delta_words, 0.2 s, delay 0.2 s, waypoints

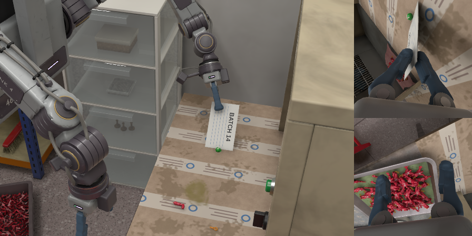R -145 745 621, 0 100 0, 42 0 91, 72. L 124 859 1121, 21 66 -72, 14 71 69, 2. Base. Camera 936, 1 63 78, 100 -1 0

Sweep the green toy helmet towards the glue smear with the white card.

R right 0 L left 14 near 66 tipaway 0 close 2 B500500500
